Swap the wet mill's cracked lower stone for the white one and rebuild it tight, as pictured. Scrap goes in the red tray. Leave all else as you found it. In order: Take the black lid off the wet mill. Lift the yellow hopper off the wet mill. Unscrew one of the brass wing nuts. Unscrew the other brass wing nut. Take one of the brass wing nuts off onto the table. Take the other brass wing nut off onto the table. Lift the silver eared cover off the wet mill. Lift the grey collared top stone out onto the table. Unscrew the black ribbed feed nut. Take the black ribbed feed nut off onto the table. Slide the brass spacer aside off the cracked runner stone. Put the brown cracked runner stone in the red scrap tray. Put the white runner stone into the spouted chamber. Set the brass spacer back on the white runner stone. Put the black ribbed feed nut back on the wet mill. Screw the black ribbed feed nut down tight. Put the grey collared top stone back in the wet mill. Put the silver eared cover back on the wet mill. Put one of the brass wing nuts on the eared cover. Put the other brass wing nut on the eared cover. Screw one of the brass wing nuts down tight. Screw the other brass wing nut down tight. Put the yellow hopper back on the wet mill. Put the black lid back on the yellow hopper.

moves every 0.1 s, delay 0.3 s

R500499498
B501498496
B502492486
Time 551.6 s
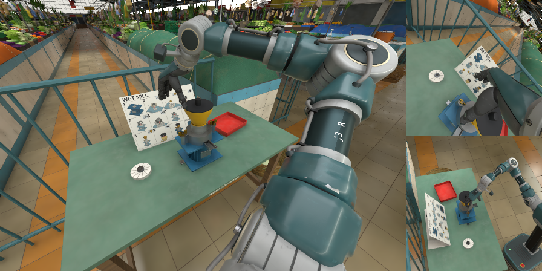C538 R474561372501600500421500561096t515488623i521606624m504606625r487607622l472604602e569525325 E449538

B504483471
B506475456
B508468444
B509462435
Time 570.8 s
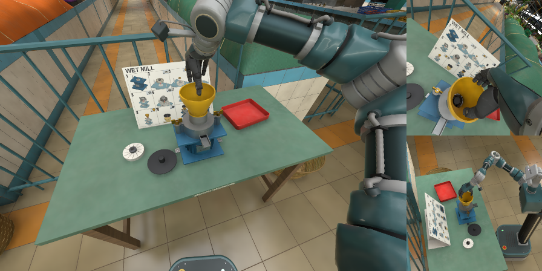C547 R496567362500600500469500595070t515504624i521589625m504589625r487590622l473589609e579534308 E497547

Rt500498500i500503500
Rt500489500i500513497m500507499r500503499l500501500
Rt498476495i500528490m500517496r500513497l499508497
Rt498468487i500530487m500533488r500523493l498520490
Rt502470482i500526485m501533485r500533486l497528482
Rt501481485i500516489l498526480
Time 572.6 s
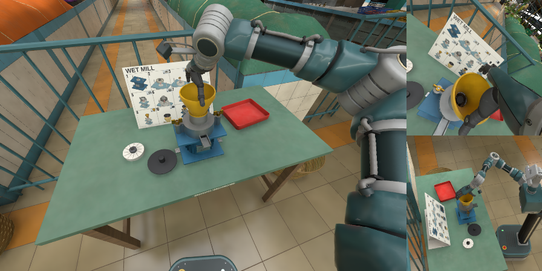C547 R495575362500600500469500595096t515470611i521626610m504627610r487628607l470622587e580538308 E497547

Rt500492495
Rt500497498
Rt500505505i500494505m500494505r500495504l501494506
Rt500511508i500489509m500489509r500490509l502489510
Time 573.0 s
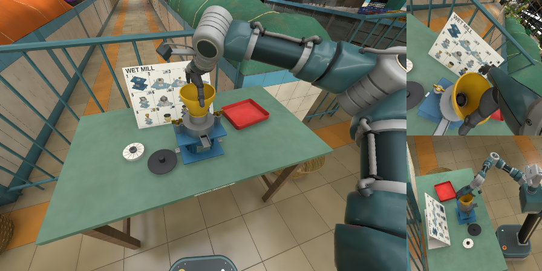C547 R495575362500600500469500595096t515468610i521626610m504627611r487628607l470622587e580538309 E497547

Rt500512508i500488509m500488509r500489509l501488510
Rt500509505i500487508m500488508r500488508l500495504
Rt500500501i500500499m500501499r500495503l499501499
Rt500499498i500500499m500502497r500498501
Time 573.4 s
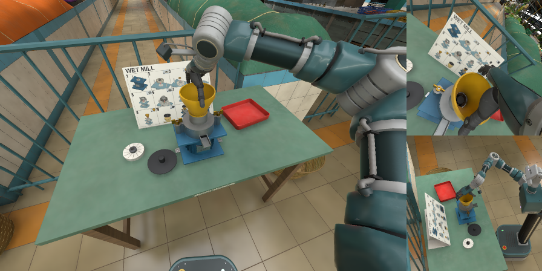C547 R495575362500600500469500595096t515473615i521618617m504618618r487620614l473610598e580538309 E497547

Rt500500499
Rt500505502i500495503m500496502r500496502l499500500
Rt500505503i500494504
Rt500506503i500494503m500495503
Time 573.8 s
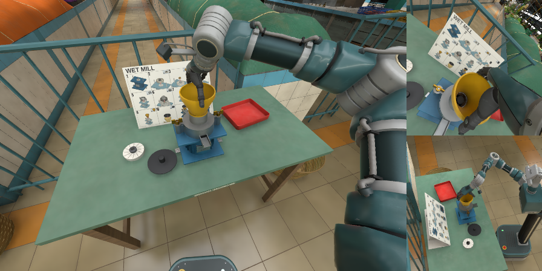C547 R495575362500600500469500595096t515476615i521616618m504618618r487614617l472608600e580538308 E497547

Rt500508503i499492503m500495502r500497501l500499501
Rt500510503i499490504m500494502r500499500l500499501
Rt499510503i499490504r500498501
R499499499t498510503i500489504m500493502
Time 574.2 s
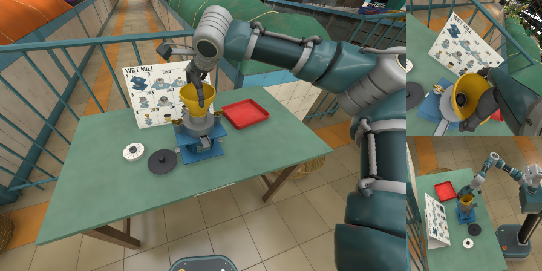C547 R495575362500600500469500595096t516479618i521614619m504614620r487611619l472606601e580538309 E497547

Rt498510503i500487505
R499498499t497511503m501492502r501496501
R499496499
R499492499t498513503i499485505m501491502r501495501
R499487499
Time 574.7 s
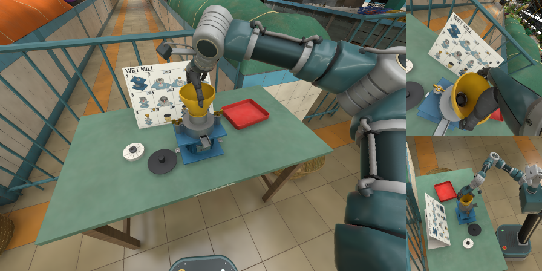C547 R495574362500600500469500595096t516481619i521614620m504614621r487611619l472604602e580538309 E497547

R499482499
R499479499
R506481499t496513503i499485505r500496501
R517485499
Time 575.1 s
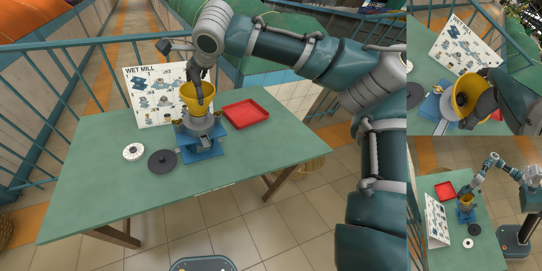C547 R495570362500600500469500595096t516481619i522614620m504614621r488611619l472604602e579536308 E497547

R533493499
R545499499e534507482
R551507500e538511478
R551513500e537515477
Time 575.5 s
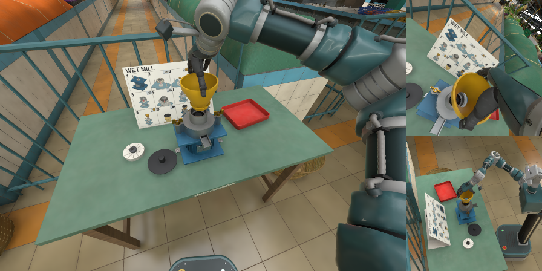C547 R503564362500600500469500595096t516481619i522614620m504614621r487611619l472604602e584535305 E497547

R548521499e534519477
R545526499e532520476
R541534499
R536539499t497512503r501495502
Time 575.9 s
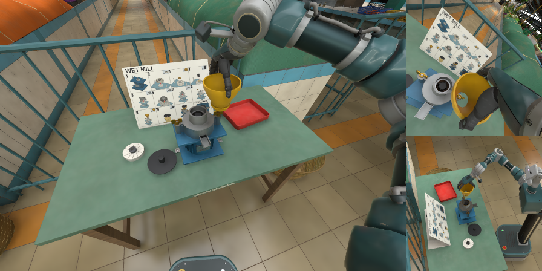C547 R521568363500600500469500595096t515481619i522614620m504614621r487611619l472604602e599541296 E497547

R531544499
R526546499
R520549499
R515551499e509516489
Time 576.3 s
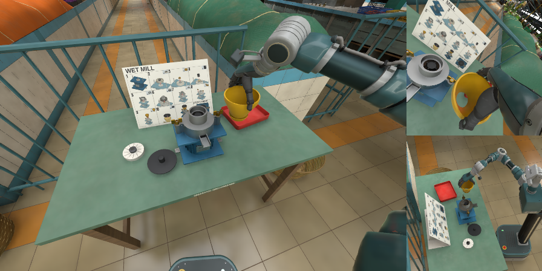C547 R537583363500600500469500595096t515481619i522614620m504614621r488611619l472604602e609550288 E497547

R510551499t497511503r501494502
R507549499
R504543499
R502535499
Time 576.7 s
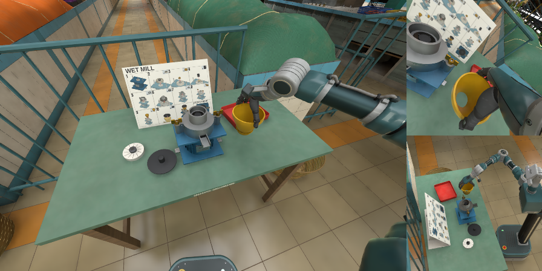C547 R545604363500600500469500595096t515481619i522614620m504614621r488611619l472604602e613557283 E497547

R500525498
R499516498
R499508499
hold
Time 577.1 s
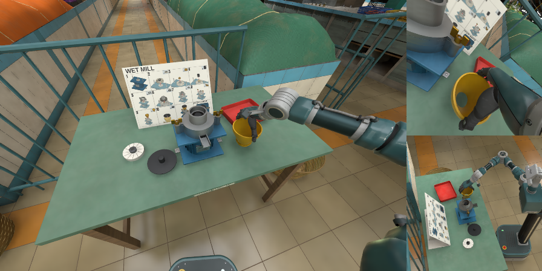C547 R547621363500600500469500595096t515480619i522613620m504614621r488611620l472604602e613563283 E497547

hold
R499502499t503507502i499491503m500495501r500496501
R499501499t500502501i500498501m500499501r500499500
R499500499t500499500i500501500m500501500r500501500
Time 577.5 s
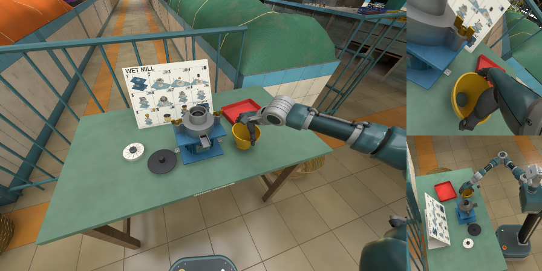C547 R547623364500600500469500595096t515480619i522613620m504614621r488611620l472604602e613564283 E497547

Rt498499499i500501499m500502499r500502499l500502499
R498499499t498498499i500501499m500502498r500502499l500503498
R498497498t498498498i500502498m500502497r500503498l500504497
R497488499t504494496i500507495m500506495r500508494l501505496
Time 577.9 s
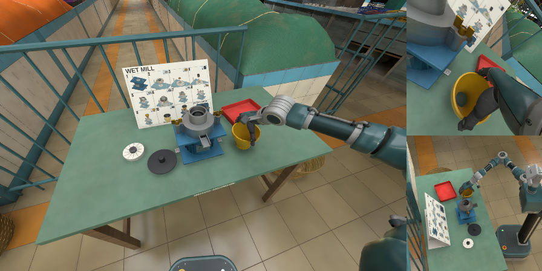C547 R547623364500600500469500595096t516478618i522616619m504616620r488612619l472605602e613564283 E497547

R495478500t499490492i500511491m500511492r500512491l499514488e500491501
R484468502t497492493i499509493m500509494r500509493e495487510
R472462504t498496496i499505496m500505496r500508494e488487517
R463461506t500499499e481486524
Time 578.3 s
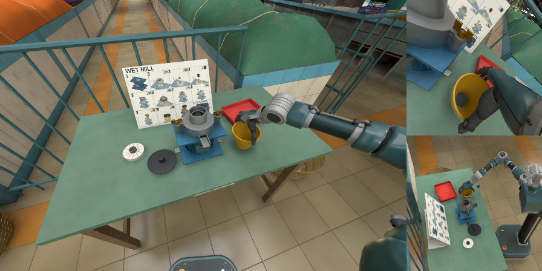C547 R546618364500600500469500595096t516469612i522624612m504624614r487622612l473613596e613562283 E497547

R460463507l499504496
R459467507l499504496
R461470506
R466476505
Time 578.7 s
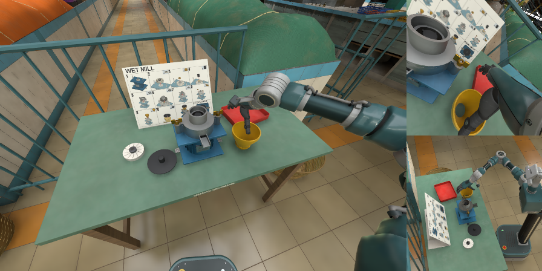C547 R534603366500600500469500595096t515467610i521627610m504627611r487627608l471619590e606555292 E497547

R472481503
R480487502
R487491501
hold
